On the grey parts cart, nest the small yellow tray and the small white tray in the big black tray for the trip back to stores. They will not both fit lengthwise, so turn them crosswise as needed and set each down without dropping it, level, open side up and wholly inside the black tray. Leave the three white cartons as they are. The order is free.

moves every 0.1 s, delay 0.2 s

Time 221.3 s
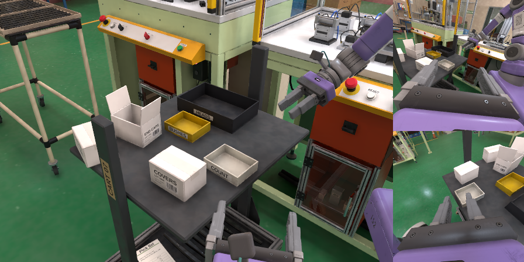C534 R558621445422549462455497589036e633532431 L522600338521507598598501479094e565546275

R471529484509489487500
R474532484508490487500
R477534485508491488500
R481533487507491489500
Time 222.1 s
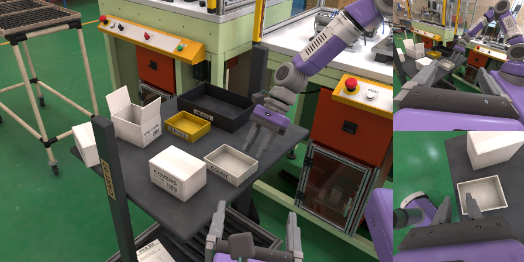C534 R537648432457580458430499571036e612545442 L522600338521507598598501479094e565546275

hold
R501500500500500499500
hold
R500500500500500500500
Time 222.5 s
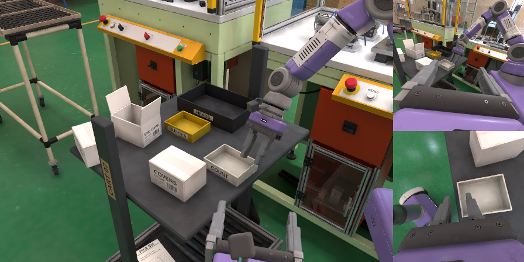C534 R536651432461583460428500569036e608547442 L522600338521507598598501479094e565546275

hold
hold
R499504499
R497510497
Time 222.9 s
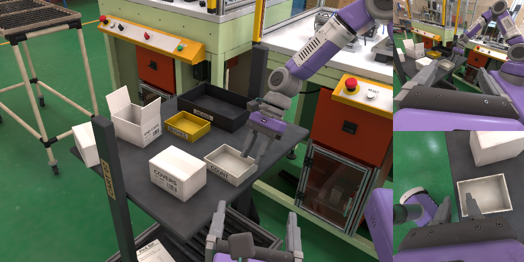C534 R536651432461583460428500569036e607546442 L522600338521507598598501479094e565546275

R496516496
R495520496
R495518497
R497512498
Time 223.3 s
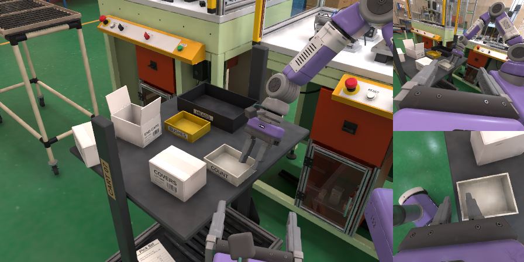C534 R535657430461583459428500569036e604551445 L522600338521507598598501479094e565546275

R499506498
hold
hold
R500500500500500500464
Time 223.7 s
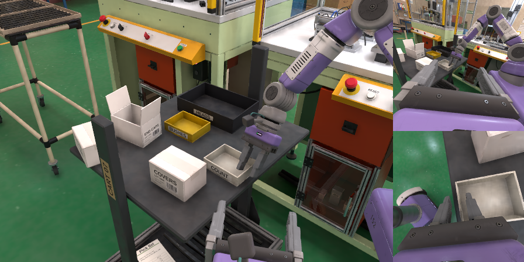C534 R534661429461583459428500569036e603553446 L522600338521507598598501479094e565546275

hold
hold
hold
hold
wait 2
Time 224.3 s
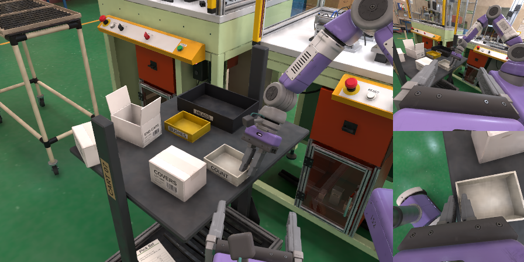C534 R534661429461583459428500569010e602553446 L522600338521507598598501479094e565546275

hold
R500494500
R500487500500501500500
R498477500500503500500
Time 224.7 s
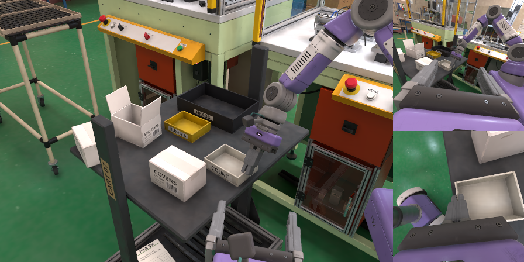C534 R534660429461583459428500569003e603553446 L522600338521507598598501479094e565546275

R497470499500505500500
R496467500500510500500
R494469502500515501500
R493475509501517501500
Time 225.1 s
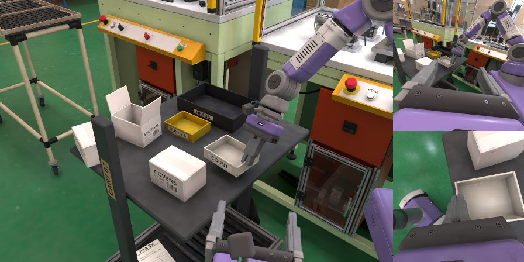C534 R533648429458583463434501575003e607544440 L522600338521507598598501479094e565546275

R493483515500518500500
R493491522500519500500
R493497528500519500500
R494499533500519500500
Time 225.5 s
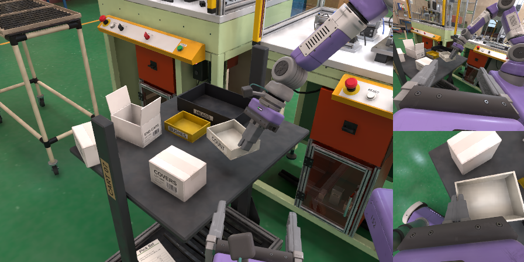C534 R530640435449583476457500590003e610539435 L522600338521507598598501479094e565546275

R494500537501518500500
R495500541501519501500
R495500544501519501500e497505505
R495500546500519500500e494506504
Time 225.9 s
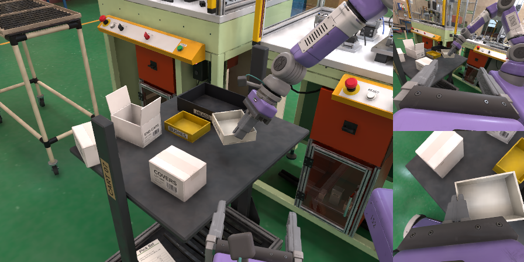C534 R527640451444583491485500599003e609539435 L522600338521507598598501479094e565546275

R495500546500519500500e490506502
R495499546501519500500e487506501
R495499547501519500500
R495500546501519500500
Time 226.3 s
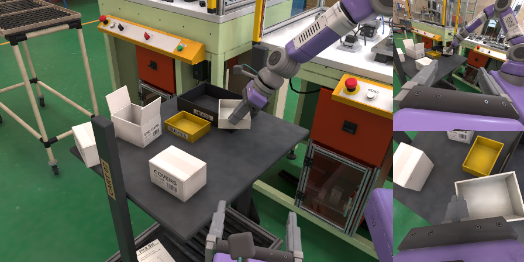C534 R525640471444583507514500599003e605542437 L522600338521507598598501479094e565546275

R495501544501519500500
R495502541501519500500
R496503538500518500500
R496504533500518500500
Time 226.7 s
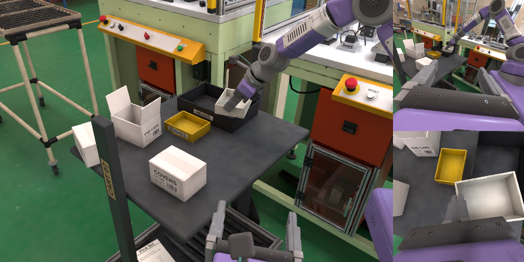C534 R523641491449583523541500591003e596547436 L522600338521507598598501479094e565546275

R496503528501517500500
R497502519501512500500
R498501512501507500500
R500500506501504500500
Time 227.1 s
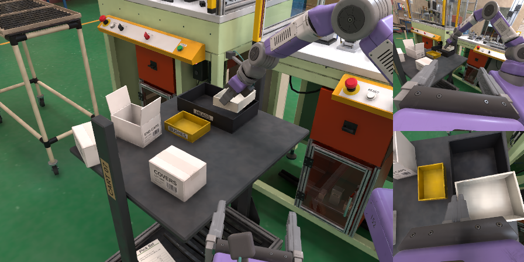C534 R521642502455583534560500580003e588552435 L522600338521507598598501479094e565546275

R500500502
hold
hold
R500503500
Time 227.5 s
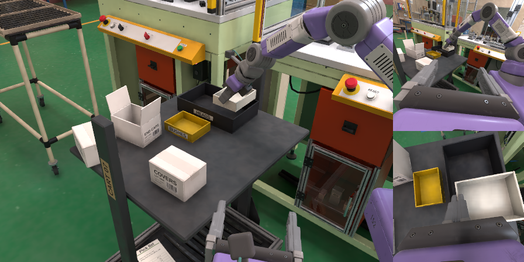C534 R521642505457582536564500577003e585554434 L522600338521507598598501479094e565546275

R500507500
R499514500
R500519499
R500521500
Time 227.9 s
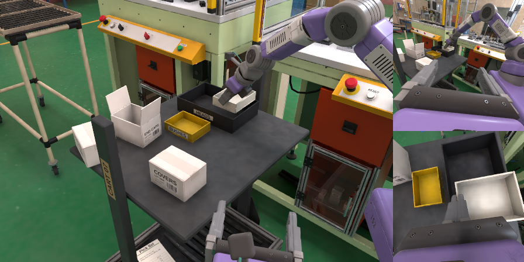C534 R520646504457582536564500577003e585555435 L522600338521507598598501479094e565546275

R500519500
R500518500
R500516500
R500513500
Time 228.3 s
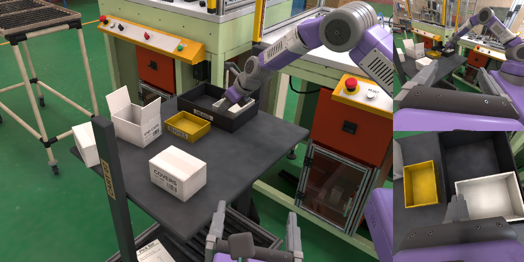C534 R520654505457583536564500577003e584560438 L522600338521507598598501479094e565546275

R501510500
R501507500
R500504500500500500510
hold
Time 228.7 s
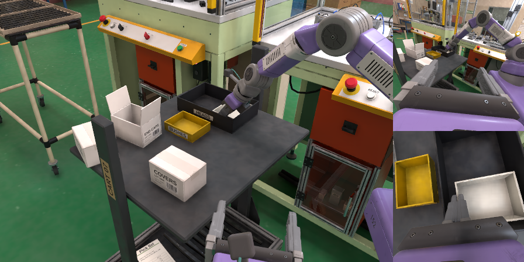C534 R520659505457582536564500577003e583563440 L522600338521507598598501479094e565546275

hold
hold
R500501500
hold
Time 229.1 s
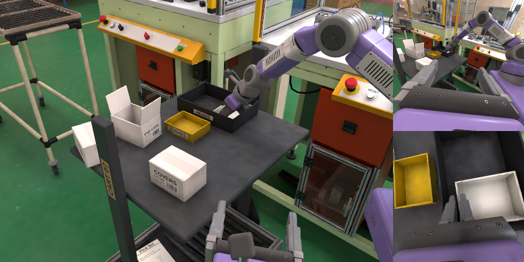C534 R520660505457583536564500577013e583563440 L522600338521507598598501479094e565546275

hold
hold
R500493500
R500485500
R500473500
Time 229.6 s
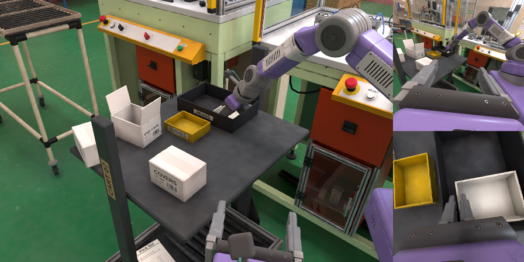C534 R520660505457583536564500577013e583563440 L522600338521507598598501479094e565546275

R499463498
R494459493
R487462486500500500523
R477476477e491489477
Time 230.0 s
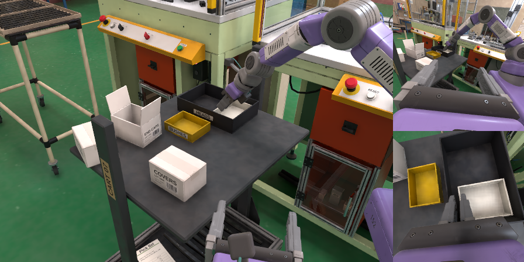C534 R520644503456582536564500577013e584555433 L522600338521507598598501479094e565546275

R469491470501500501500e483497475
R466501467e476505471
R465506467501500501500e473510469
R465511470501500501500e472516471
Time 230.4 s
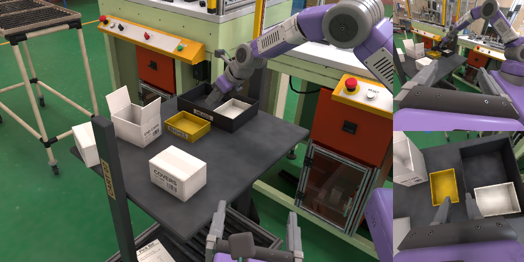C534 R509638493456582537564500577036e580552425 L522600338521507598598501479094e565546275

R466516474501500501500e474521475
R471521481501500501500
R478523489501500501500
R487518496
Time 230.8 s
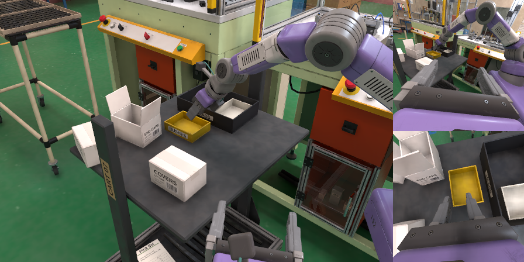C534 R494644481455581538564500577036e568558413 L522600338521507598598501479094e565546275

R494512500e494511499
R498505501e496506499
R500502501e499502499
hold
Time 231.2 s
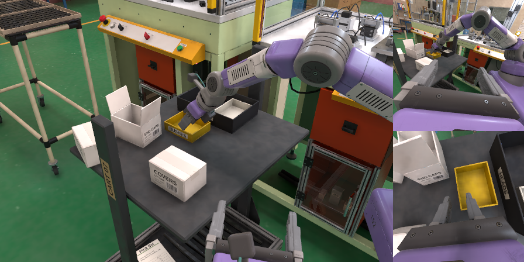C534 R489651479454580538564500577036e563567411 L522600338521507598598501479094e565546275

hold
R498506501
R496513502
R495519504
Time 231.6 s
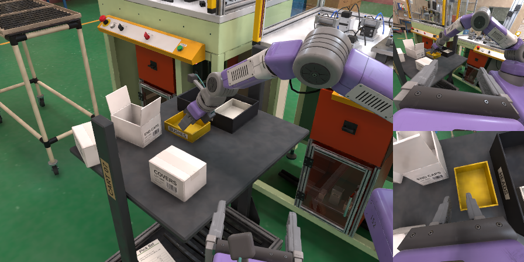C534 R489651479454580538564500577036e563567411 L522600338521507598598501479094e565546275

R495520505
R496515504
R497509502
hold
